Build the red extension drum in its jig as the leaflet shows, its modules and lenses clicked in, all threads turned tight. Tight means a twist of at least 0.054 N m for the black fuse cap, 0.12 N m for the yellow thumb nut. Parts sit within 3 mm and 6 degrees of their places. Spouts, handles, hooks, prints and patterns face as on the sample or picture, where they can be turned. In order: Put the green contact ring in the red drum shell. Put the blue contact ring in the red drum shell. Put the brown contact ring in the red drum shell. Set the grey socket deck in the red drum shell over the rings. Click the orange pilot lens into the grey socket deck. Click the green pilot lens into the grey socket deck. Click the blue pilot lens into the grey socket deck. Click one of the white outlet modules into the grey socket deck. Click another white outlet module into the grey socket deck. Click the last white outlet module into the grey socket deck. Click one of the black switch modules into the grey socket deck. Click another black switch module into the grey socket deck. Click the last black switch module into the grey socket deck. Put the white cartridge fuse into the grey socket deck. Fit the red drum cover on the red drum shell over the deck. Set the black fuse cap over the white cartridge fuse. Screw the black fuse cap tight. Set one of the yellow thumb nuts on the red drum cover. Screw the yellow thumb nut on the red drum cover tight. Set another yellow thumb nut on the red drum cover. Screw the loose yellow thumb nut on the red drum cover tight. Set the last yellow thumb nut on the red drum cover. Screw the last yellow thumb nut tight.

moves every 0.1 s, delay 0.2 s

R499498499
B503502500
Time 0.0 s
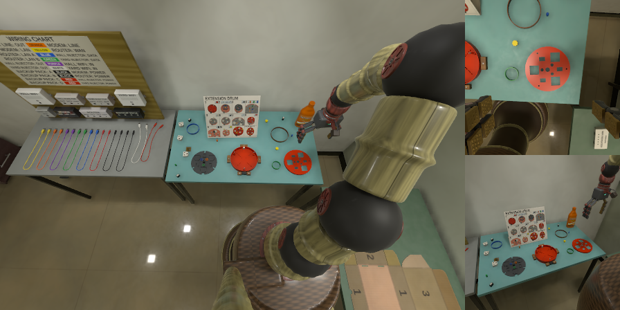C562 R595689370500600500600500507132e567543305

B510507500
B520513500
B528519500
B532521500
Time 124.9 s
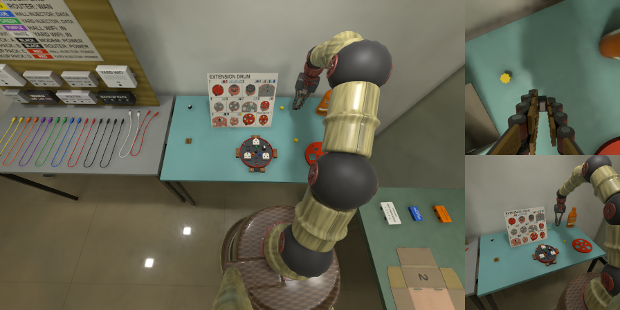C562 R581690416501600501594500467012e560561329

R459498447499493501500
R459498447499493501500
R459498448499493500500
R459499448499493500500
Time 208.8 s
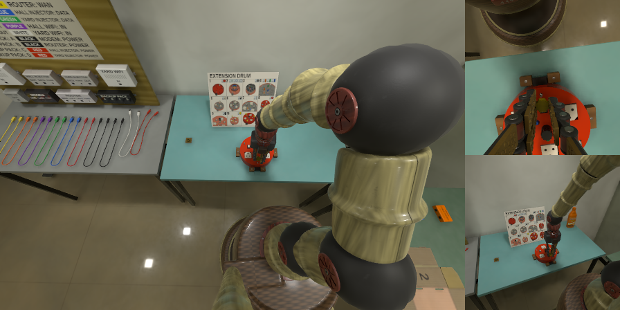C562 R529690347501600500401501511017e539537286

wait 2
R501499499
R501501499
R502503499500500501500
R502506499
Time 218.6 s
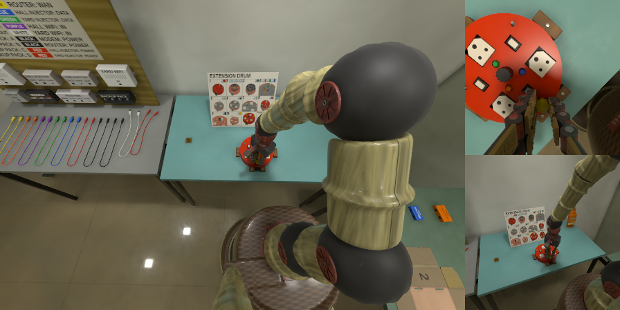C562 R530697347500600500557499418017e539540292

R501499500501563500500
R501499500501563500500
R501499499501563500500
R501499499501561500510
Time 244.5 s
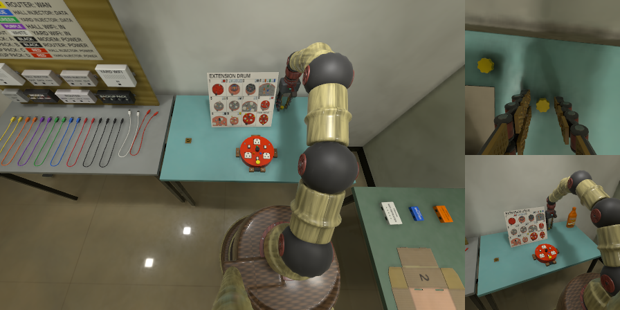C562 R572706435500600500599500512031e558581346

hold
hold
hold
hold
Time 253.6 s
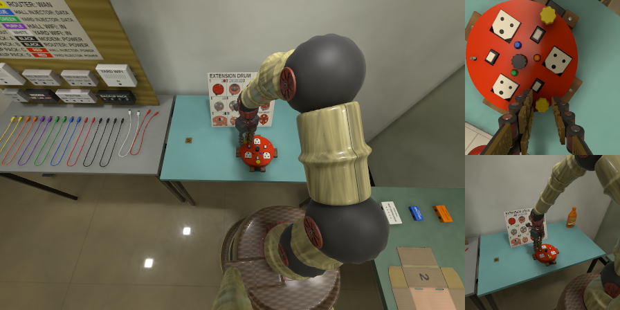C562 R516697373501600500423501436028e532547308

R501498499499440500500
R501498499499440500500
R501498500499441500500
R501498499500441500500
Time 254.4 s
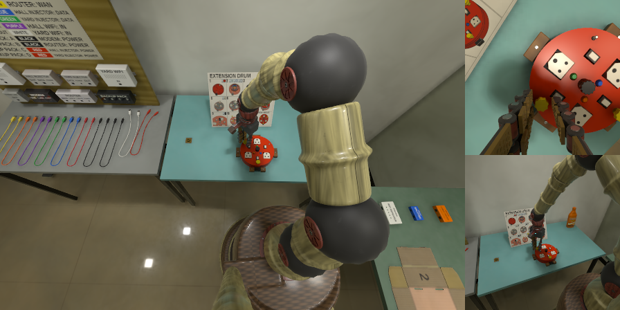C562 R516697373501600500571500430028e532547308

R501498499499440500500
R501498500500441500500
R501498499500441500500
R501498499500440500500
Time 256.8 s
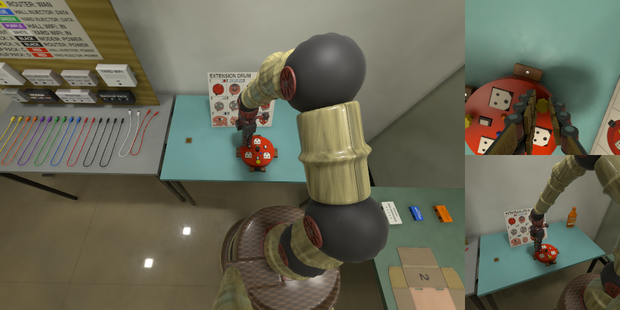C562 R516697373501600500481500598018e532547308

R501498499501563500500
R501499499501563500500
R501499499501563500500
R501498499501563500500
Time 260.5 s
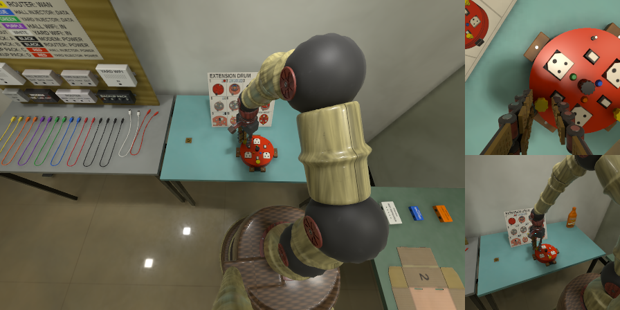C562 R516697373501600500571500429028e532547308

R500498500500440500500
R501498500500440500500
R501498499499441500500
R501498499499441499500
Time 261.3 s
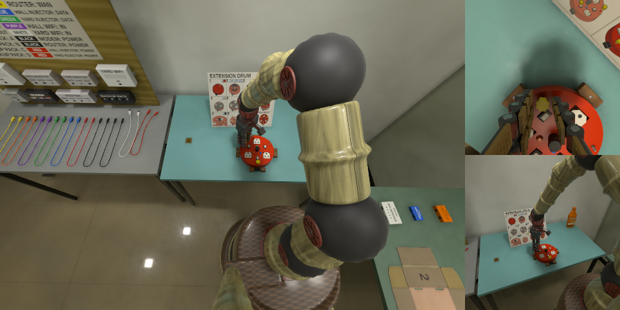C562 R516697373500600500563500578028e532547308

R501499500500441500500
R501498499500441500500
R501498499500440500500
R501498499500440500500
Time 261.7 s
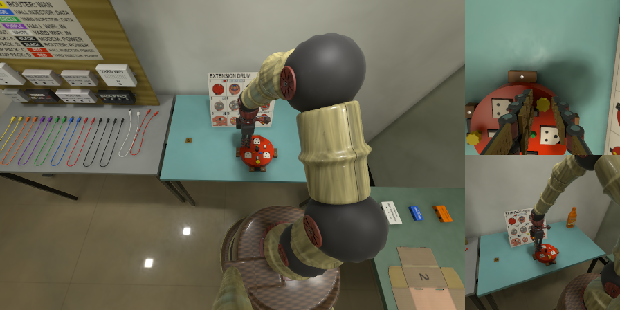C562 R516697373500600500485500599028e532547308

R501498500500440500500
R501498500500444500481
R501498499500460500500
R501498499500483500500
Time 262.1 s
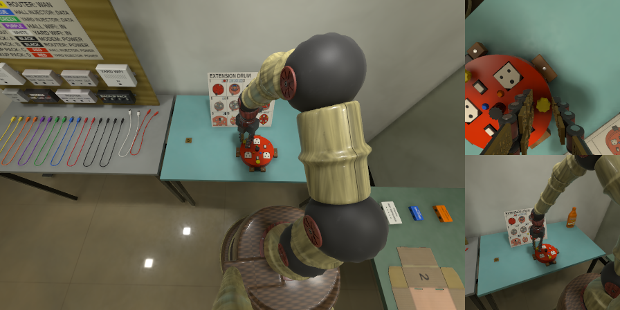C562 R516697373500600500416500555028e532547308

R500499499500517500500
R500499499500545500500
R501499499500560500500
R501499499501563500500
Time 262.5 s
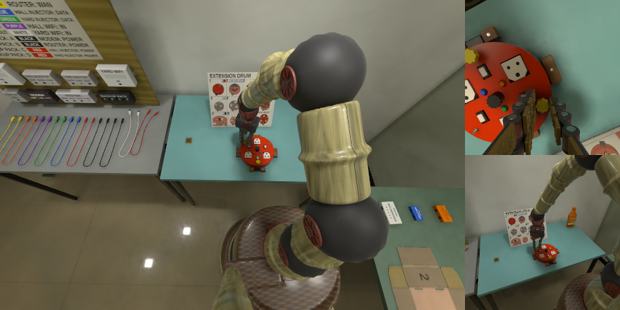C562 R516697373500600500413500549019e532547308

R501499499501563500500
R501499499500562500500
R501499499500563501500
R501499499501563501500
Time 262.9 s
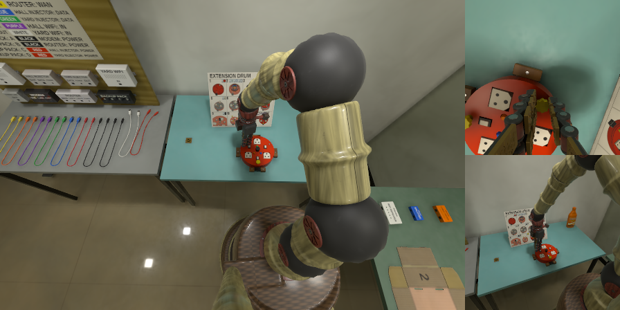C562 R516697373501600500482500598018e532547308

R501499499501563500500
R501499499500563500500
R501499499500563500500
R501499499501563500500
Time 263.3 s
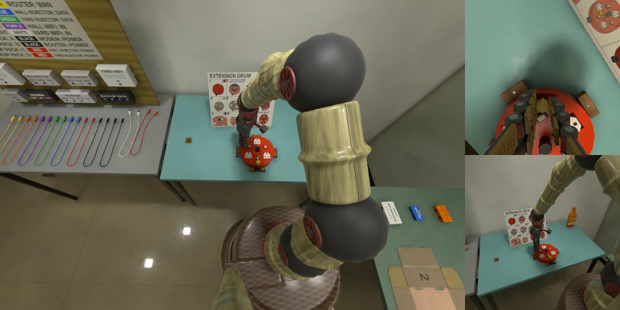C562 R516697373501600500564500577017e532547308

R501499498501563501500
R501499498501563501500
R501499499501562500500
R500499500500562500500
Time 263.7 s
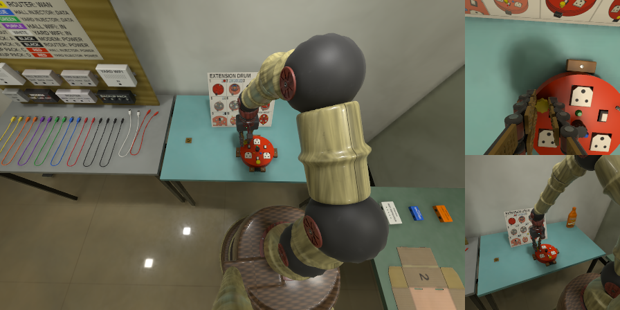C562 R516697373500600500600500500017e532547308

R500499500501563501500
R500499500501563500500
R501499499501563500500
R501499499501563501500
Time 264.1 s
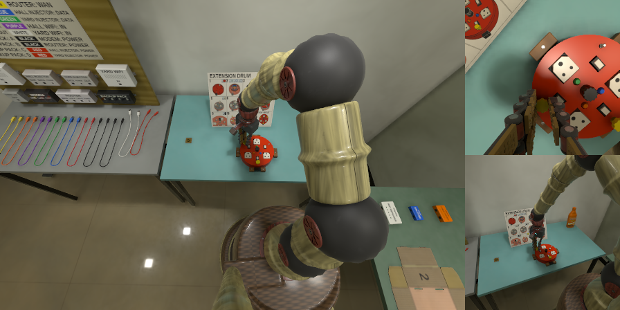C562 R516697373501600500564499423017e532548308

R501499499501563501500
R501499500501563500500
R501499500501563500500
R501499500502561500510
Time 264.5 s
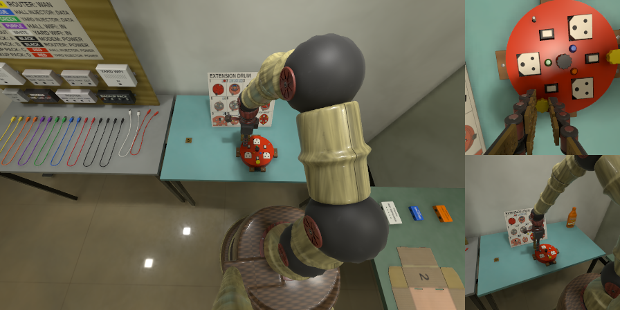C562 R516697373500600499481499402017e532548308

R501499500502551500500
R501499499501537500500
R501499499501521500500
hold
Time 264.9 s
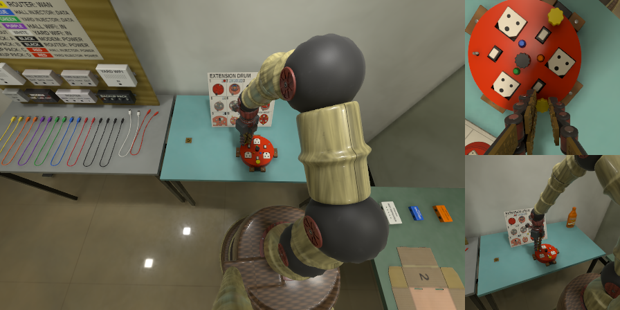C562 R516697373500600499418500443017e532548308

hold
hold
hold
hold
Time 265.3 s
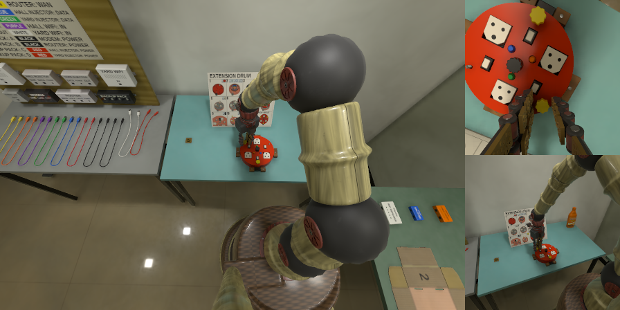C562 R516697373500600500412500453027e532548308

hold
R501498500500477500500
R501498500500453500500
R501498500500441500500
R501499499500441500500
R501498499500440500500
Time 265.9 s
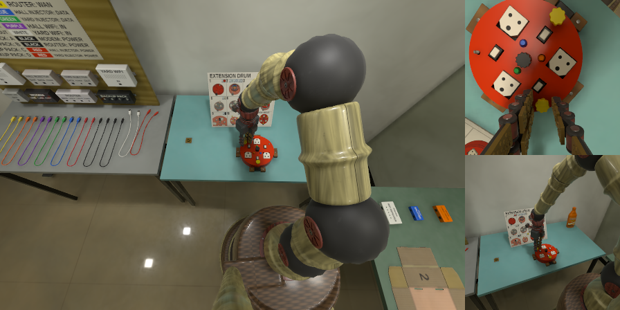C562 R516697373500600500438500422028e532547308

R500498499499440500500
R500498499499440500500
R501499499500441500500
R501499499500440500500
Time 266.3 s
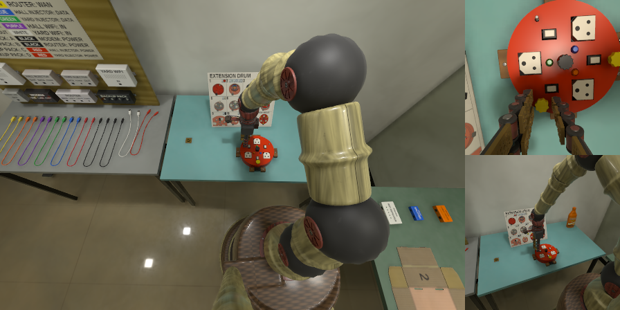C562 R516697373500600500506500400028e532547308

R501498499500440500500
R501498500500440500500
R501498500500441500500
R501498499500441500500
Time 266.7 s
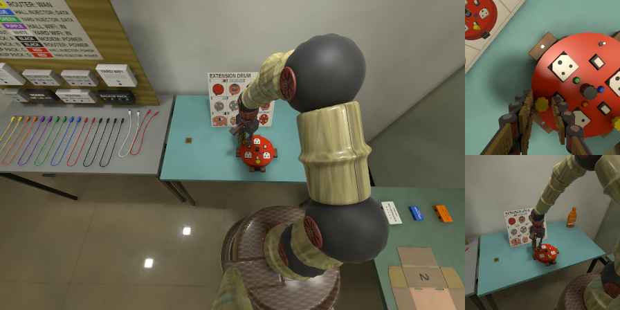C562 R516697373500600500578500437028e532548308

R501498499500440499500
R501498499500440499500
R500499500500440500500
R501499499499440500500
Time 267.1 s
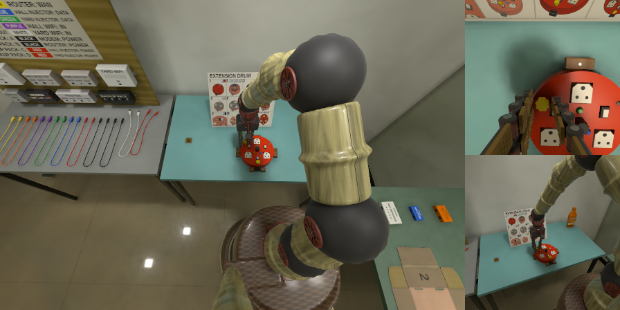C562 R516697373500600500599500516028e532547308

R501499499500440500500
R501498499500441500500
R501498499500441500500
R501498500500440500500
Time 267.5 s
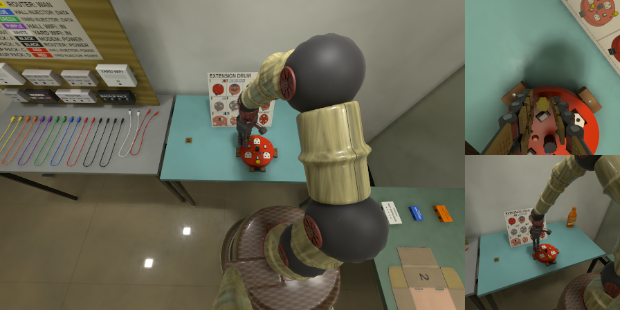C562 R516697373500600500554500584028e532547308

R501498500500440500500
R500498500500440500500
R500498499500440500500
R501499499500440500500
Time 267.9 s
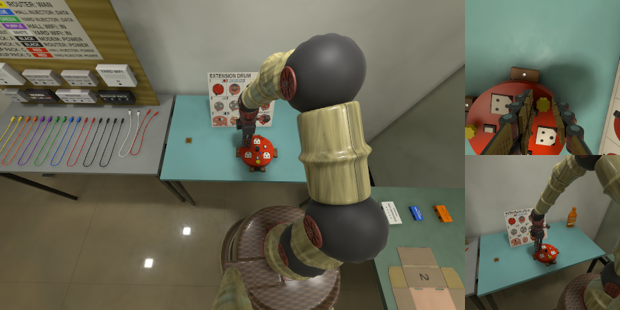C562 R516697373500600500464500593028e532547308

R501498499500444500482
R501498499500460500500
R501498499500483500500
R501499499500517500500
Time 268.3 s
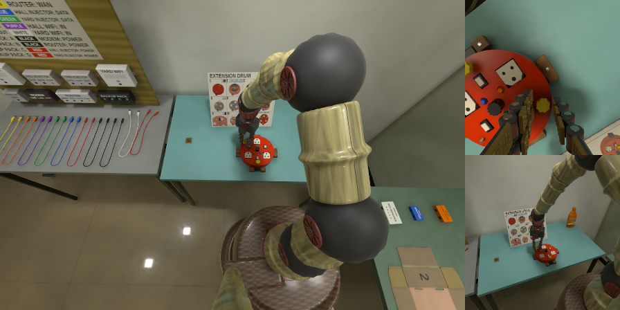C562 R516697373500600500412500547028e532547308

R501499499500545500500
R501499500501560500500
R501498499501563500500
R501498499500563500500
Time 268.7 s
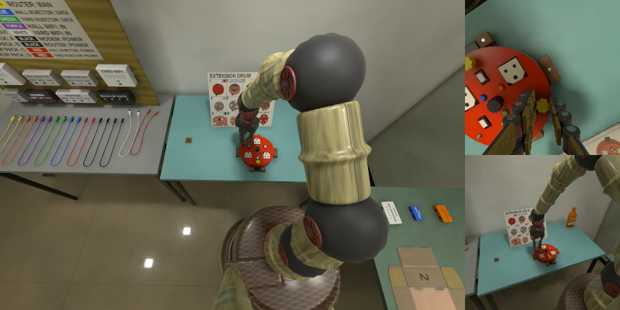C562 R516697373500600500418500558019e532547308

R501498499500562500500
R501498499500563500500
R501498499501563500500
R502498499501563500500
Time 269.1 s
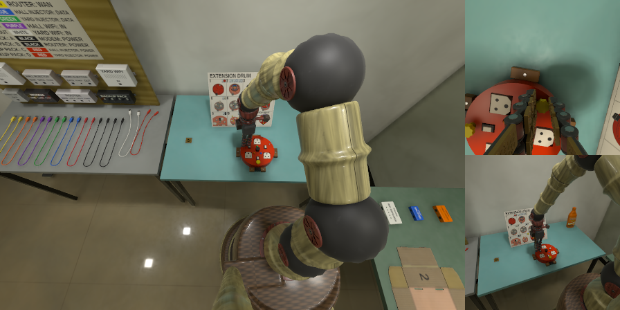C562 R516697373500600500492500600018e532547308

R502498499501563500500
R501498499501563501500
R501498499501563500500
R501498499501563500500
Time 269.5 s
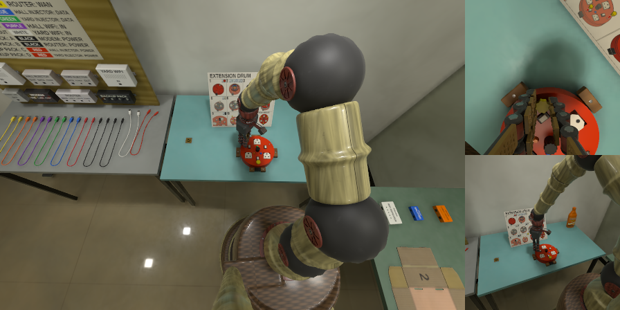C562 R516697373501600500572500569018e532548308

R501498499501563500500
R501498499501562500500
R501498499501562500500
R500498500501563500500
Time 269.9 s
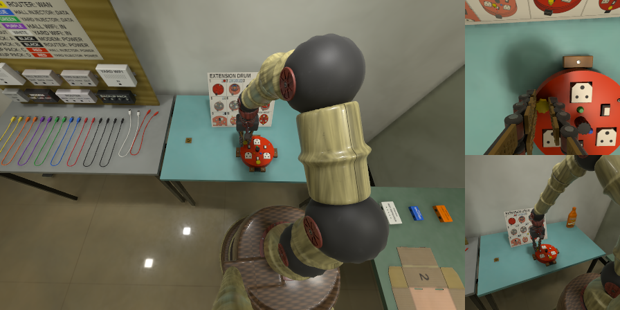C562 R516697373500600500599500489018e532548308

R500498500501563500500
R501498500501563501500
R501498499501563501500
R501499499501563501500
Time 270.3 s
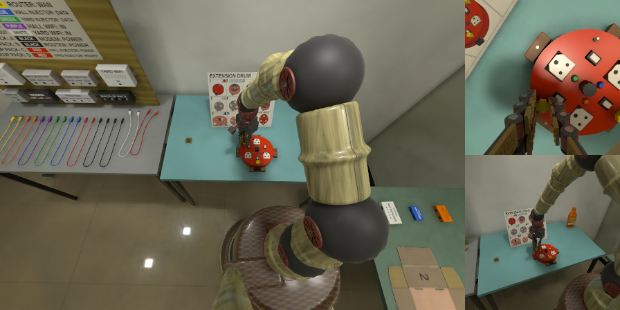C562 R516697373501600500555499416018e532548308

R500499499501563500500
R501498499501563500500
R501498500501561500510
R501498500502551500500
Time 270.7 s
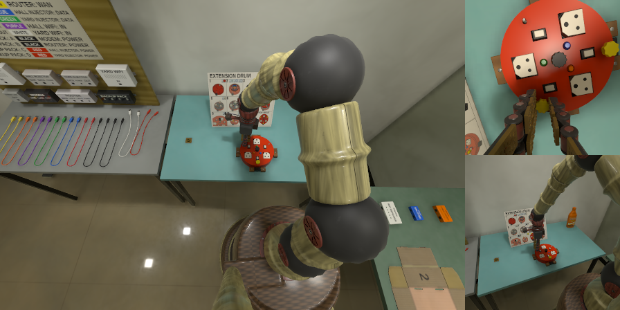C562 R516697373501600499460499408018e532548309

R500498500502537500500
R500498499501520500500
R501499498500508500500
hold
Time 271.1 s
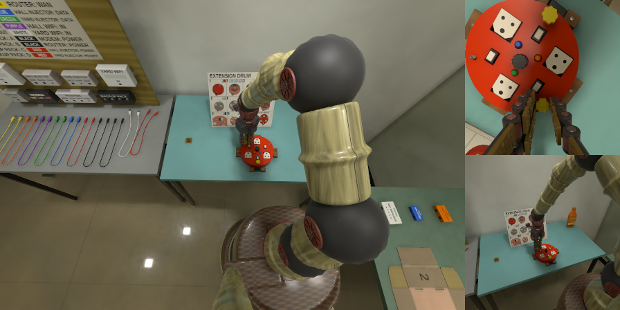C562 R516697373500600500415500447024e532548308

hold
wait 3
R501499500500501500500
R501499500500498500500
R501498499500478500500
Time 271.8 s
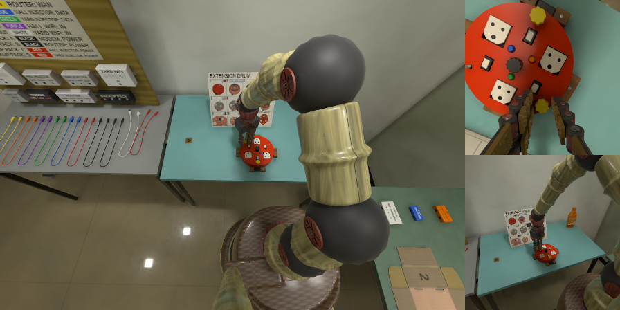C562 R516697373500600500412500453028e532548308

R501498499500456500500
R501498499500443500500
R501499499500440500500
R501498499500440500500
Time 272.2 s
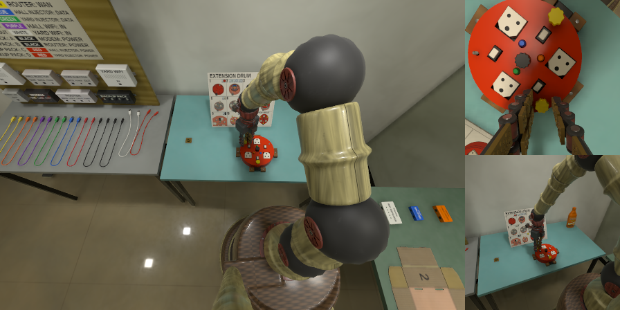C562 R516697373501600500429500430028e532548308

R501498499500440500500
R500498500499440500500
R500499500499440500500
R501499500500440500500
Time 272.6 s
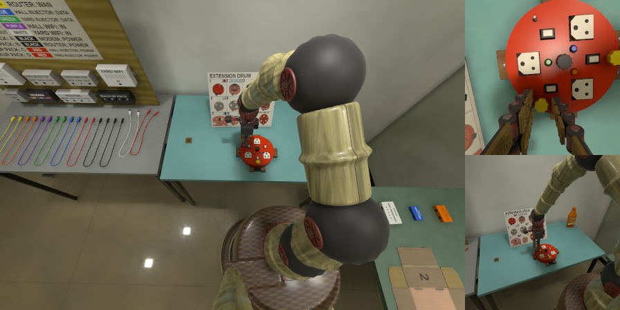C562 R516697373500600500504500400028e532548308

R501498499500440500500
R501498498500440500500
R501498499500440500500
R501499499500440500500
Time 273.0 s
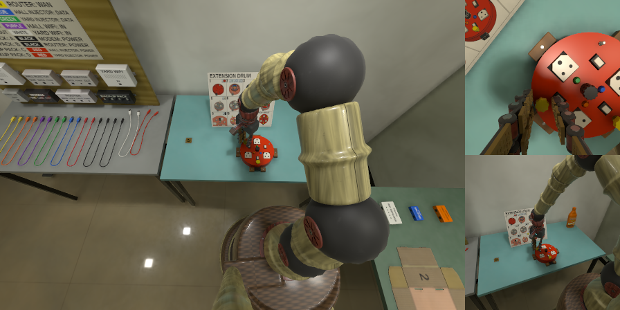C562 R516697373500600500577500436028e532548308

R501498500500440500500
R501498499500440499500
R501498500500441499500
R500498499500440500500
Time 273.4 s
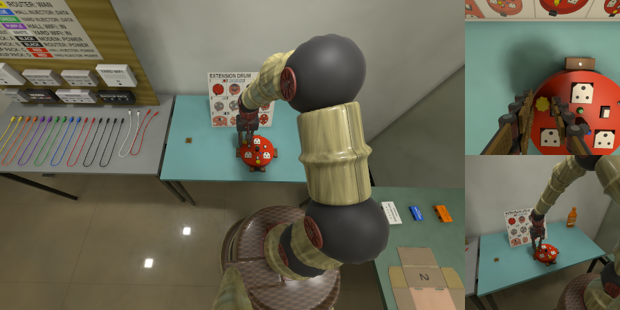C562 R516697373500600500597500525028e532548308

R501499500499440500500
R501499499500440500500
R501498499500440500500
R501498499500440500500
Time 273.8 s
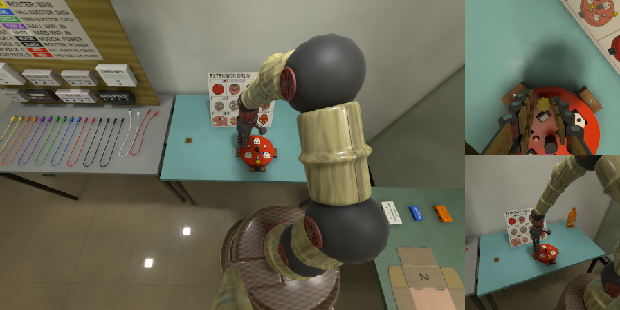C562 R516697373500600500555500584028e532548308

R501498500500440500500
R501499500500440500500
R500498499500440500500
R500498499500441499500
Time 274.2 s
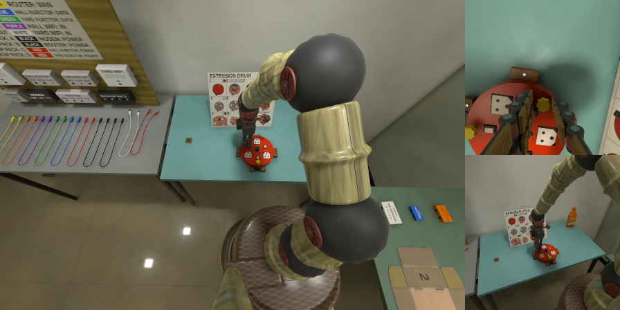C562 R516697373500600500474500597028e532548308

R501498499500444500481
R501498499500460500500
hold
R501498499500516500500
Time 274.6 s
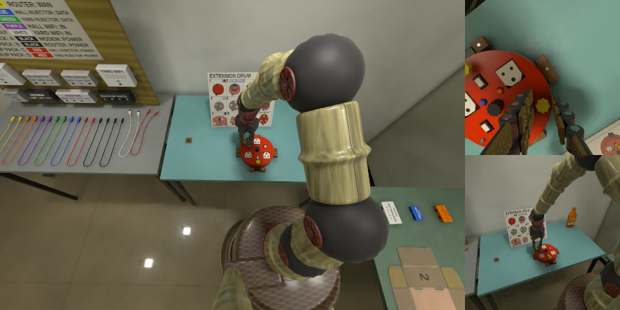C562 R516697373500600500412500547028e532548308

R501499499500545500500
R501499500501560500500
R501499499501563500500
R501499499500563501500
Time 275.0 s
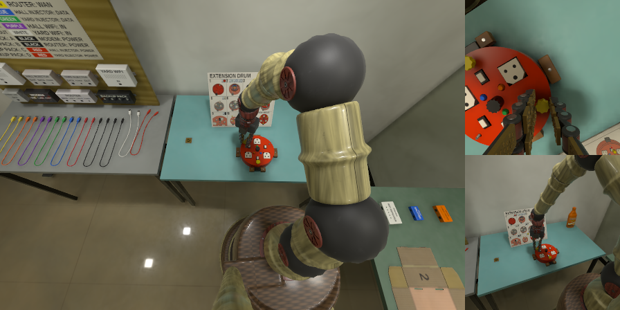C562 R516697373500600500418500558019e532547308

R501499499500563501500
R502499499500563500500
R502499498500563500500
R502499498501563500500
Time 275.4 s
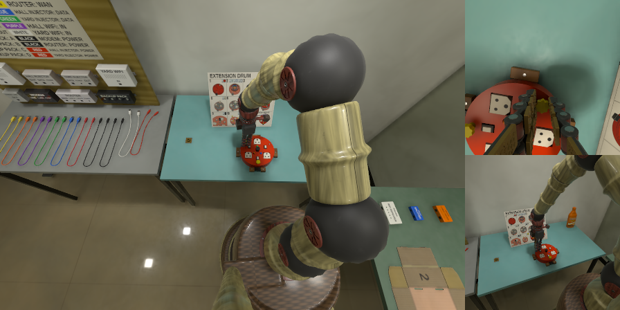C562 R516697373500600500503500600018e532548308

R501499498501563500500
R501499499501563500500
R501499499501563500500
R501499499501563500500
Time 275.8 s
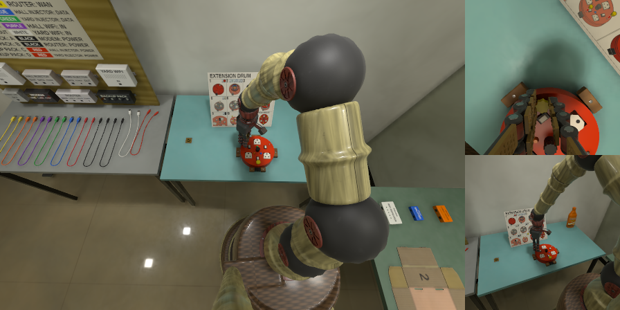C562 R516697373500600500572500569018e532548308

R501499499501562500500
R501499499501562500500
R501499499501563500500
R500499499501563500500
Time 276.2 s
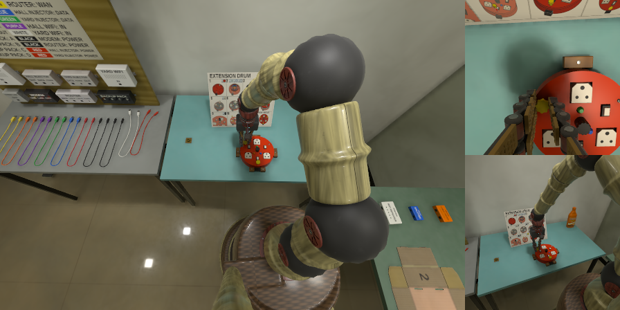C562 R516697373500600500599500489018e532548308

R500499499501563500500
R500499500501563500500
R501499500501563500500
R501499500501563500500
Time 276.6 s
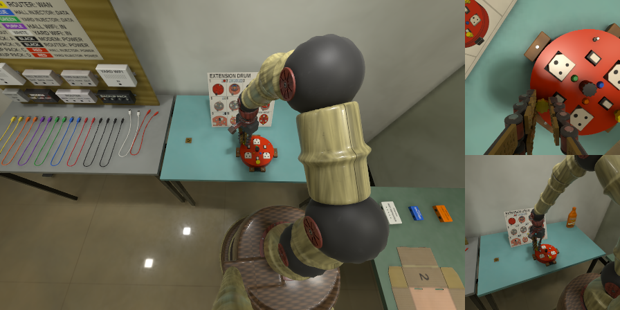C562 R516697373500600500555499417018e532548308

R501499500501563500500
R501499500501563500500
R501499500501561500500
R501499499501551500500
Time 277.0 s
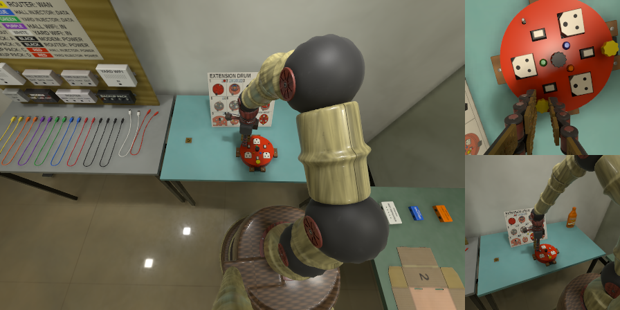C562 R516697373500600499471499404018e532548309

R501499500501538500500
R501498499500486500500
hold
hold
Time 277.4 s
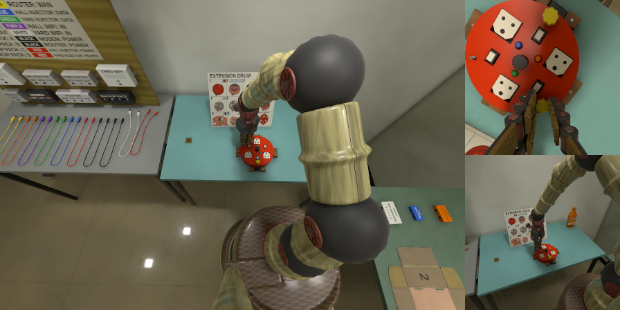C562 R516697373500600499416500446018e532548308

hold
hold
R501498500500512500500
R501498501501523500500
